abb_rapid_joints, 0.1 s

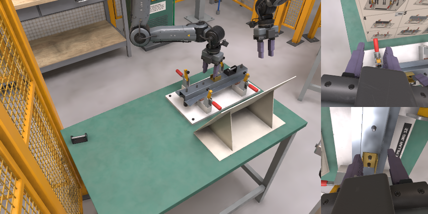R joints 1 15 -74 109 43 -97 90, 195 9 164, 0 0 -100, -85 -52 0, 49. L joints 60 53 -91 138 -83 -53 166, 327 209 302, 39 0 -92, -9 -100 -4, 38. Torso joints 682. Base. Camera 1166 -576 986, -69 22 -69, 33 94 -2
T_ROB_R: MoveAbsJ [0.8,14.9,-74.1,109.2,43.2,-97.0,90.3], vmax, fine, tool0;
T_ROB_R: g_MoveTo 49.0;
T_ROB_L: MoveAbsJ [60.1,53.2,-90.5,138.4,-83.2,-53.0,166.2], vmax, fine, tool0;
T_ROB_L: g_MoveTo 38.3;
Set_torso [682.2];
Set_base [0.0,0.0,0.0];

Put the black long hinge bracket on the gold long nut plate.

T_ROB_R: MoveAbsJ [0.8,15.0,-74.1,109.2,43.2,-97.0,90.3], vmax, fine, tool0;
T_ROB_L: MoveAbsJ [60.1,53.1,-90.5,138.4,-83.3,-52.9,166.4], vmax, fine, tool0;
Set_base [0.3,0.9,-0.1];
